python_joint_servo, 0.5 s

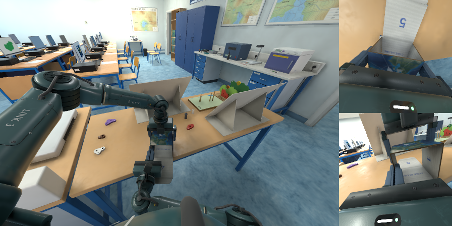R joints 29 -6 -88 79 -63 -80 -89, 432 148 58, 99 12 2, 12 -99 4, 2. L joints 99 23 -119 86 -77 65 64, 501 107 65, -1 -3 -100, 11 -99 3, 110. Torso joints 380. Base. Camera 115 13 522, 79 12 -60, 15 -99 0
right.servo_j([0.503, -0.112, -1.540, 1.384, -1.096, -1.388, -1.556])
right.gripper.move(0.002)
left.servo_j([1.730, 0.409, -2.073, 1.496, -1.350, 1.128, 1.110])
left.gripper.move(0.110)
torso.move(0.380)
base.move(0.000, 0.000, 0.000)

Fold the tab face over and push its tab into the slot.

right.servo_j([0.497, -0.109, -1.535, 1.385, -1.085, -1.383, -1.543])
right.gripper.move(0.026)
left.servo_j([1.766, 0.404, -2.111, 1.582, -1.364, 1.117, 1.190])
left.gripper.move(0.102)
